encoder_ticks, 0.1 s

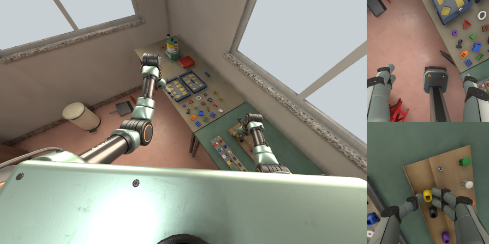R joints 11 15 66 13 -76 64, 464 -373 31, 2 -5 -100, 35 -93 5, 14, tips 0 -16 145, 12 15 146, -12 15 146. L joints 38 -9 70 -8 -108 93, 598 165 261, 0 0 -100, 0 -100 0, 126, tips 0 75 145, 12 -74 147, -12 -74 147. Torso joints 890. Base. Camera 119 2 852, 47 2 -88, 5 -100 0
2170,2220,2803,2191,1178,2772,14,0,-16,145,12,15,146,-12,15,146,2477,1944,2847,1961,818,3109,126,0,75,145,12,-74,147,-12,-74,147,890,0,0,2048

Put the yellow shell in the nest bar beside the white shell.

2170,2220,2803,2191,1178,2772,0,0,-10,143,12,10,146,-12,11,146,2477,1944,2847,1961,818,3109,126,0,75,145,12,-74,147,-12,-74,147,890,0,0,2048
